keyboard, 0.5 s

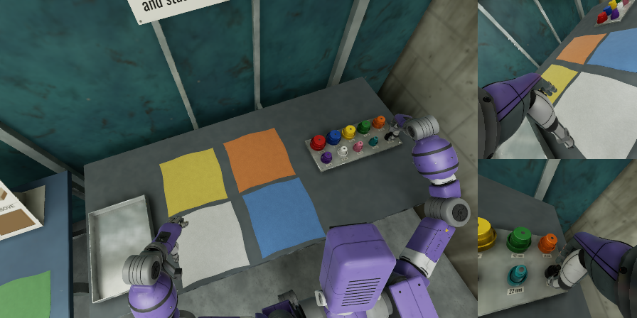R 571 943 594, -1 100 0, 26 0 97, 20, tips 15 22 124, 15 71 126, 6 44 74, -10 40 66. L -256 846 151, 0 100 0, -13 0 -99, 96, tips 15 12 123, 21 -106 124, 4 -106 125, -13 -107 122. Base. Camera 989, -7 88 47, 100 8 0

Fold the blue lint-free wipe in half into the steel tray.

R> a7 r58 s17 q2 x1
